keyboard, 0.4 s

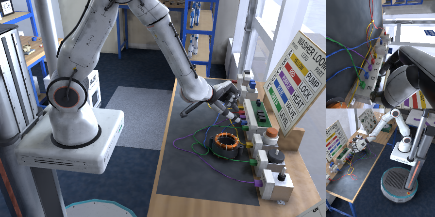R 322 594 946, 78 62 -6, 13 -6 99, 36, tips 21 26 177, 21 107 178, 9 61 99, -14 58 87, -30 55 80. Base. Camera 1555, 1 52 85, 100 -3 0

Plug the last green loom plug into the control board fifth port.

> a50 r62 w6 z16 thumb 0 -4 0 index 0 5 -1 middle 0 0 3 ring 1 -2 7 little 0 1 2
